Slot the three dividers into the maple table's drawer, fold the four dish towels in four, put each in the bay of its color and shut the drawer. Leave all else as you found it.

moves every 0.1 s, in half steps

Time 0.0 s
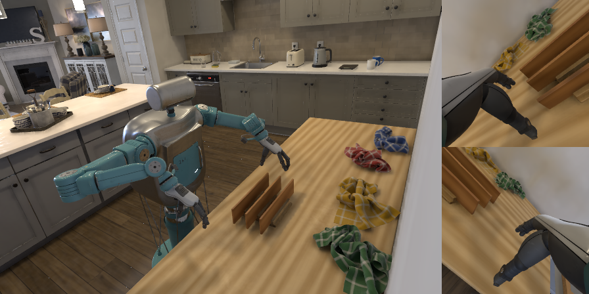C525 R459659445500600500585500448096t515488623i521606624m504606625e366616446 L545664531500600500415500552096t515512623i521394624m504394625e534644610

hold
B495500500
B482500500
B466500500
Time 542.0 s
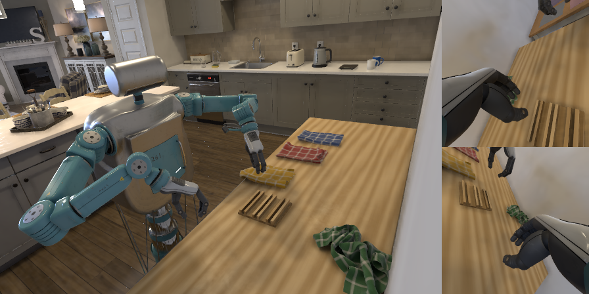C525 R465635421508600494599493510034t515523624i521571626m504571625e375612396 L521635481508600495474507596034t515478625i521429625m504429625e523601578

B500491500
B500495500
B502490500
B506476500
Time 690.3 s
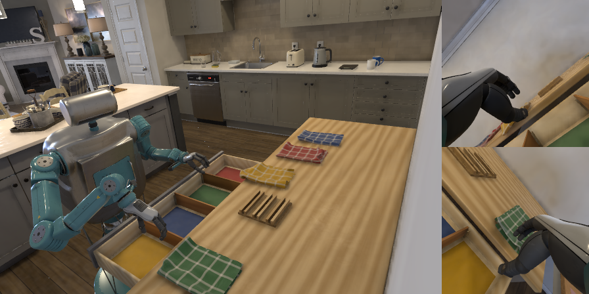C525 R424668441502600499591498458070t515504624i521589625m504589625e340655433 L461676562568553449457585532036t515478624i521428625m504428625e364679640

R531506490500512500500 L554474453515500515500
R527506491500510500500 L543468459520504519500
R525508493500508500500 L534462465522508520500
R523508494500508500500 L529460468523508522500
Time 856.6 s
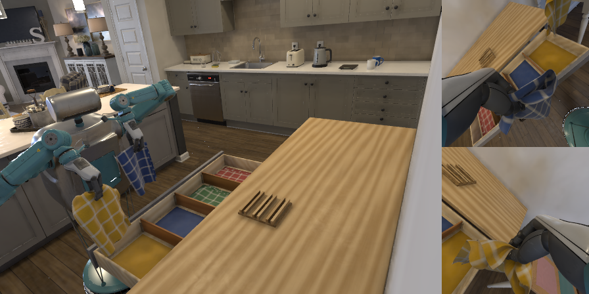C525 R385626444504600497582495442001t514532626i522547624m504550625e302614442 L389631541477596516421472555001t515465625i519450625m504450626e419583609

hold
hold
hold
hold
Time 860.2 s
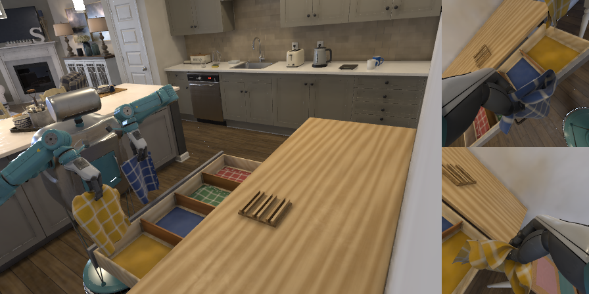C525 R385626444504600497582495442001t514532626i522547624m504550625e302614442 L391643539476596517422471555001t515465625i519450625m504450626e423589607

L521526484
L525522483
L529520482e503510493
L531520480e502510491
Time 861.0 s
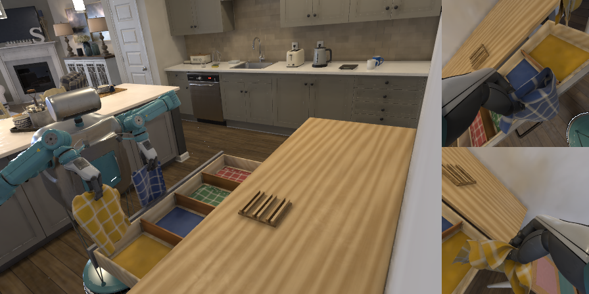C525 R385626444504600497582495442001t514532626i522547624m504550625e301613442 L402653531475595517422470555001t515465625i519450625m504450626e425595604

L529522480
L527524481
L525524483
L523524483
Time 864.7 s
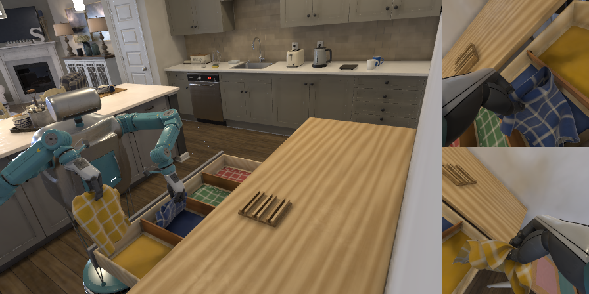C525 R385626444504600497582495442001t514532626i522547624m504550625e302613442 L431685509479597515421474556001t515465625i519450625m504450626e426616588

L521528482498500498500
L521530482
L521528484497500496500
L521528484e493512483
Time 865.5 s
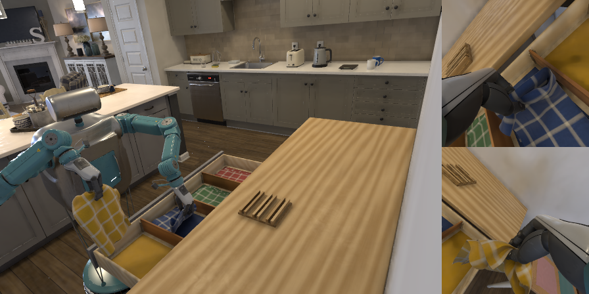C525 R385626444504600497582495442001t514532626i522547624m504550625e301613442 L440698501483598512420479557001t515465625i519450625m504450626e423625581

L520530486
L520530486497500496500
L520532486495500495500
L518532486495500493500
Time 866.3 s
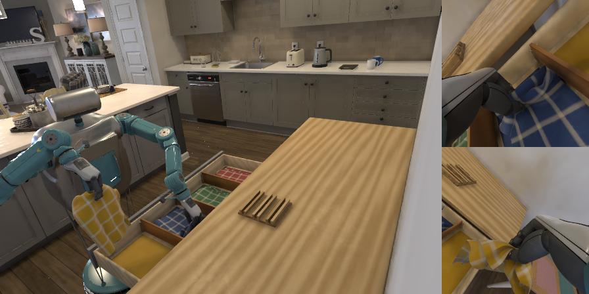C525 R385626444504600497582495442001t514532626i522547624m504550625e301613442 L448712496490599507419488558001t515465625i519450625m504450626e418635574

L511522492
L507514495
L504506497500500498500
L502504500
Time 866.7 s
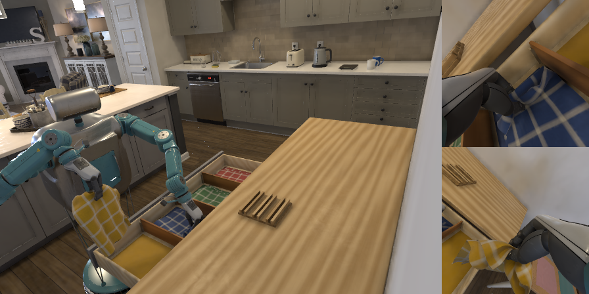C525 R385626444504600497582495442001t514532626i522547624m504550625e301613442 L450714495491599506419490558001t514465625i519450626m504450626e417638573

hold
hold
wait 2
L498506502497500496500t503475491i500516493
L496508503495500493500t502483494i501509496m500502497
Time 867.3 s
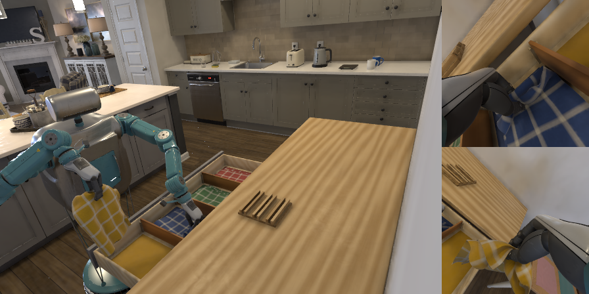C525 R385626444504600497582495442001t514532626i522547624m504550625e301613442 L450714495493600505419491558001t514465625i520450626m504450626e417638573

L496506503t501498498i502494500m500490500e507492507
Lt501509499i501485500m500485499
Lt500512499i500483499
Lt500511500i499486499m500489499
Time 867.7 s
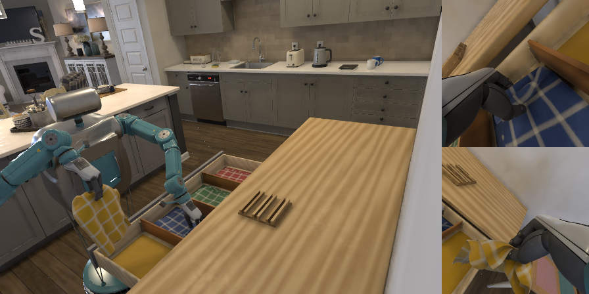C525 R386626444504600497582495442001t514532626i522547624m504550625e302614442 L449715495495600504419494558023t515473624i521434625m504435625e418637574

Lt500505500i500494500m500495500
Lt500501500
hold
Li500501500
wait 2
L500496500
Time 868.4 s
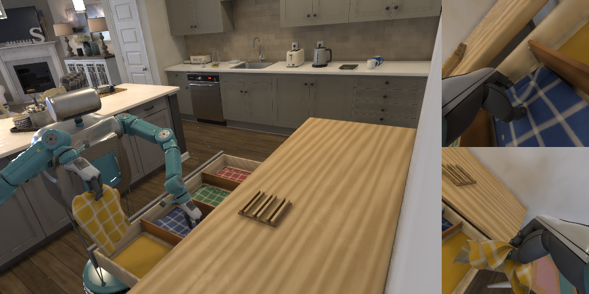C525 R385626444504600497582495442001t514532626i522547624m504550625e302614442 L449715495495600504419494558029t515475624i521431625m504431625e418637574

L500492500500500498500
L500484500
L500480500500500498500
L502474500
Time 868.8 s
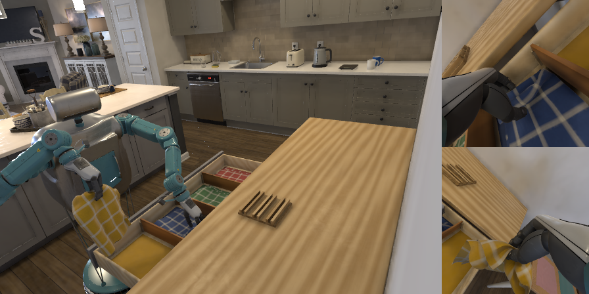C525 R385626444504600497582495442001t514532626i522547624m504550625e302614442 L449711495496600503419495558029t515475624i521431625m504431625e419635575

L500474500498500498500
L500472500
L500468502498500498500
L499460506497500496500
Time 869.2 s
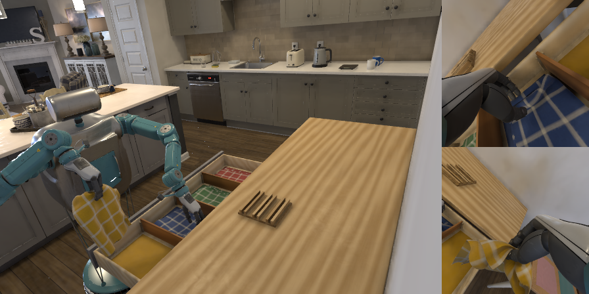C525 R385626444504600497582495442001t514532626i522547624m504550625e302614442 L449705495497600501418497558029t515475624i521431625m504431625e421631577

L496454509497500494500
L494446513497500494500
L493440518497500494500e515458528
L492438520495500493500e514454532
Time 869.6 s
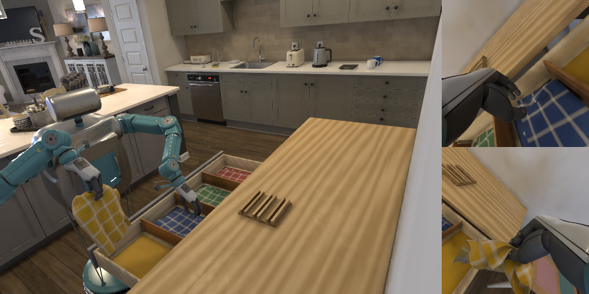C525 R385626444504600497582495442001t514532626i522547624m504550625e302614442 L448693498502600498418503558029t515475624i521431625m504431625e424624583

L492440524495500493500e513458536
L494446534497500493500e514466542
L494452546497500494500e515466556
L497462562495500495500
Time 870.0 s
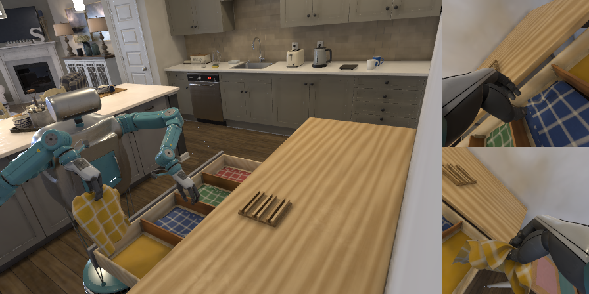C525 R386626444504600498582495442001t514532626i522547624m504550625e302614442 L447681506508600494419510558029t515475624i521432625m504431625e427616592

L500466573495500493500
L499472582497500494500
L500476586497500494500
L502476585497500494500e500484594
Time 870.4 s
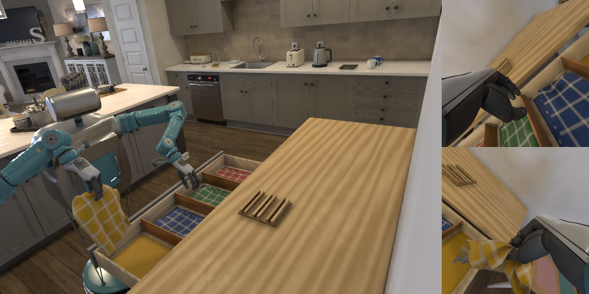C525 R385626444504600498582495442001t514532626i522547624m504550625e301614442 L448676524513599491420516557029t515475624i521432625m504431625e430613611

L500476587497500494500
L500476586497500494500
L500478586497500494500
L502478583497500494500
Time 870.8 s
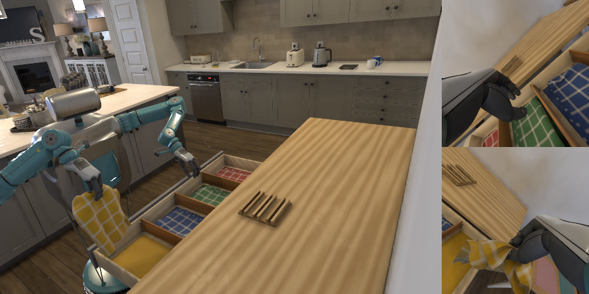C525 R386626444504600497582495442001t514532626i522547624m504550625e301613442 L448670542517598487420521557029t515475624i521432625m504431625e428612631

L500480577497500494500
L501484557497500496500
L501490536500500498500
L501496516
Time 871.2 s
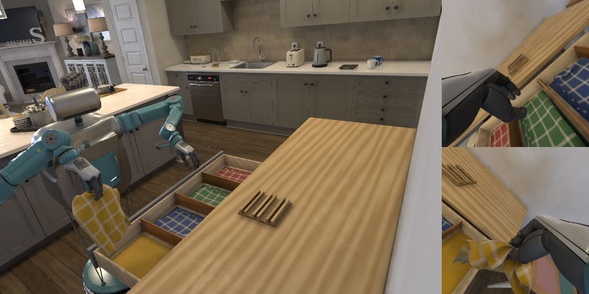C525 R385626444504600497582495442001t514532626i522547624m504550625e301613442 L448667553520597486421525556029t515475624i521432625m504431625e423614646

hold
L500500500
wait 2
R495500507
R491500516502500502500
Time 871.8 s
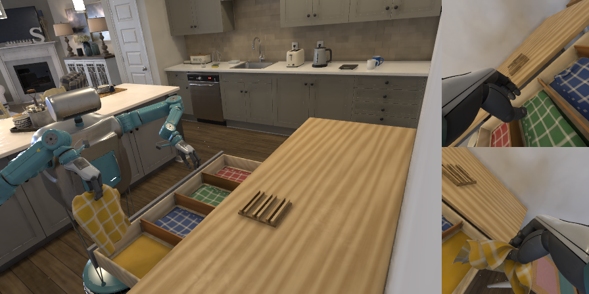C525 R385626445504600497582495442001t514532626i522547624m504550625e301613442 L448667553520597486421524556029t515475624i521432625m504431625e422614646

R483500530503500506500
R478502543505500507500
R473502552506500509500
R470502555506500509500
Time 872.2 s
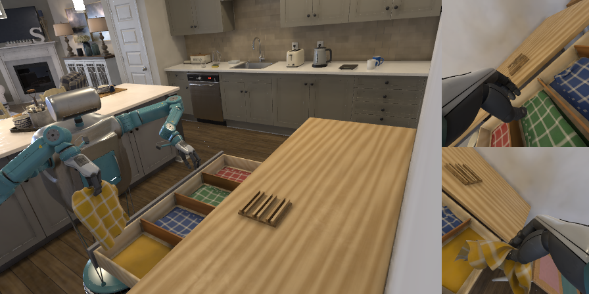C525 R381626453500600501582501442001t514532626i522547624m504550625e301613442 L448667553520597486421524556029t515475624i521432625m504431625e422614646

R470500555506500509500e505486503
R470500555506500509500e496474503 Le500494498
R470502555506500511500e494470503
R469502553508500511500e495468505
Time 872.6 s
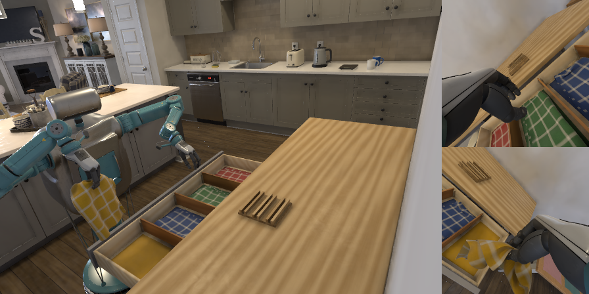C525 R374627465493600504581508442001t514532626i522547624m504550625e301608443 L448667553520597486421524556029t515475624i521432625m504431625e422613646

R467504553508500509500e493470505
R465504553506500509500e491468506 Le500498500
R465504551506500509500e491470506
R465504551508500509500e494468509
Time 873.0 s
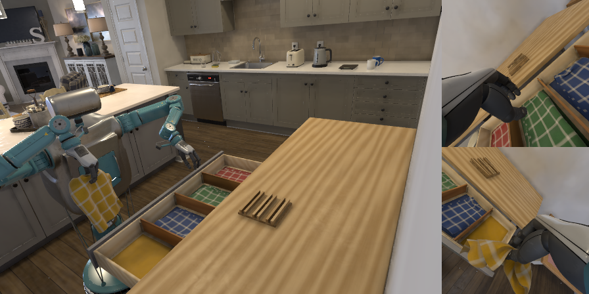C525 R366628477487599509580516443001t514532626i522547624m504550625e299602444 L448667553520597486421524556029t515475624i521432625m504431625e422613646

R465506549508500509500e495476507
R462506548506500509500e499484504
R464506546506500509500e503486506
R467504543506500509500
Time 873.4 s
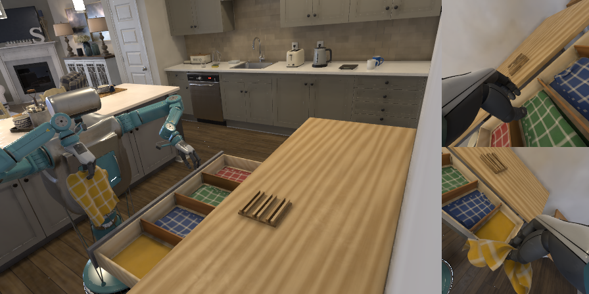C525 R358629487481597513579523443001t514532626i522547624m504550625e299597445 L448667553520597486421524556029t515475624i521432625m504431625e422613646

R475504531505500507500
R483502519e497488505
R494502509502500502500
R498500502
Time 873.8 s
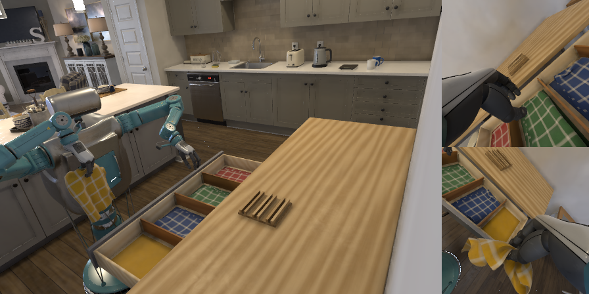C525 R354630493478596516578527444001t514532626i522547624m504550625e299595446 L448667553520597486421524556029t515475624i521432625m504431625e422613646

hold
hold
R500500500
hold
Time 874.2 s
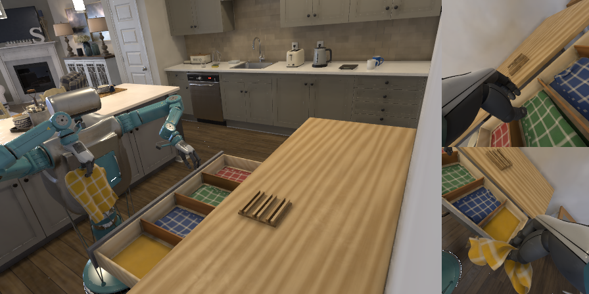C525 R355630492478596516578527444001t514532626i522547624m504550625e299595446 L448667553520597486421524556029t515475624i521432625m504431625e422613646

hold
hold
hold
hold
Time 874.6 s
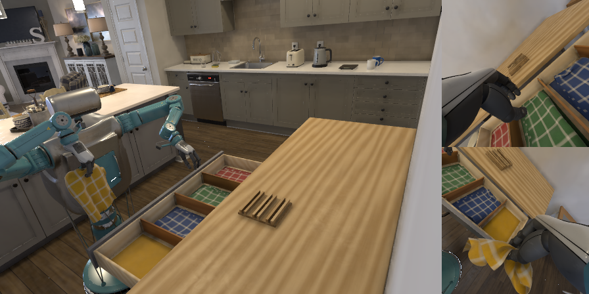C525 R355630492478596516578527444001t514532626i522547624m504550625e299596446 L448667553520597486421524556029t515475624i521432625m504431625e422613646

hold
hold
hold
hold
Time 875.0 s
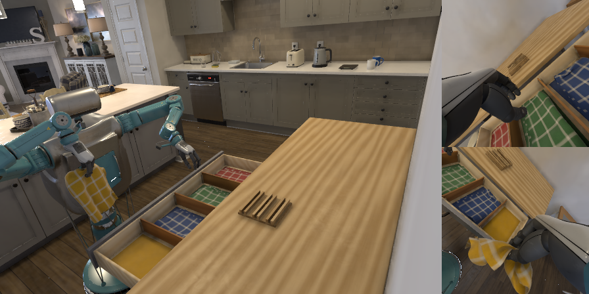C525 R355630492478596516578527444001t514532626i522547624m504550625e299596446 L448667553520597486421524556029t515475624i521432625m504431625e422613646

hold
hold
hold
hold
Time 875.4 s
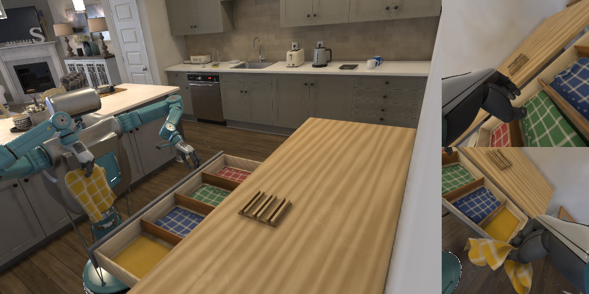C525 R355630492478596516578527444001t514532626i522547624m504550625e299596446 L448667553520597486421524556029t515475624i521432625m504431625e422613646

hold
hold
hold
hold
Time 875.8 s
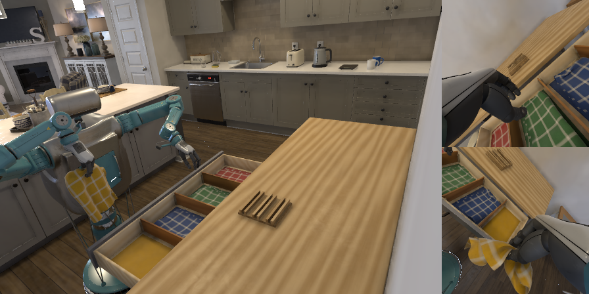C525 R355630492478596516578527444001t514532626i522547624m504550625e299596446 L448667553520597486421524556029t515475624i521432625m504431625e422613646

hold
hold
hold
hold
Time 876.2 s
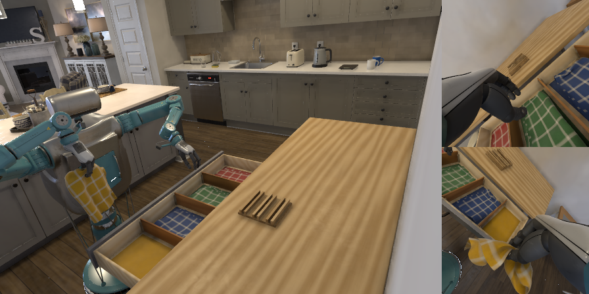C525 R355630492478596516578527444001t514532626i522547624m504550625e299596446 L448667553520597486421524556029t515475624i521432625m504431625e422613646

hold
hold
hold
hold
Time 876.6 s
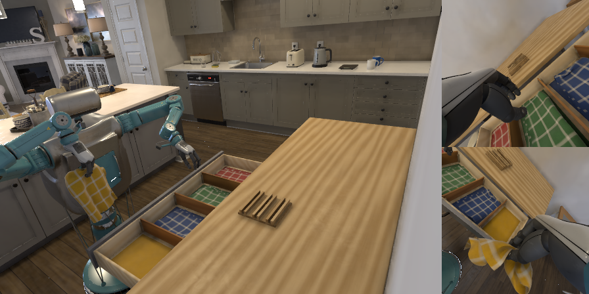C525 R355630492478596516578527444001t514532626i522547624m504550625e299596446 L448667553520597486421524556029t515475624i521432625m504431625e422613646

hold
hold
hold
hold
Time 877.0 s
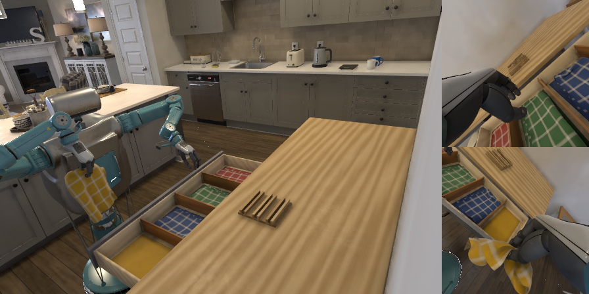C525 R355630492478596516578527444001t514532626i522547624m504550625e299596446 L448667553520597486421524556029t515475624i521432625m504431625e422613646

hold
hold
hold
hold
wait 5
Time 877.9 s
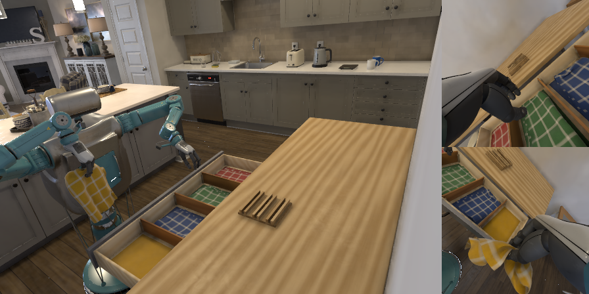C525 R355630492478596516578527444001t514532626i522547624m504550625e299596446 L448667553520597486421524556029t515475624i521432625m504431625e422613646

R498506500
R498512500
R498524500
R500532500
